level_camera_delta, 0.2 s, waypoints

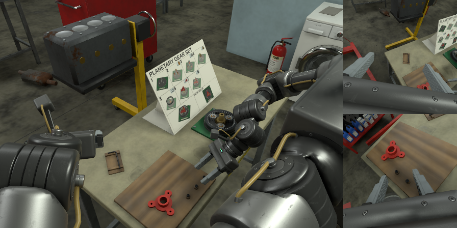R 109 719 552, -68 70 -21, -23 6 97, 55. L -220 418 414, -25 56 79, 97 8 24, 110. Base. Camera 821, 1 64 77, 100 -1 0

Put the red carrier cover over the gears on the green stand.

R458512481502490512500 L499501499500500500500 B500500500
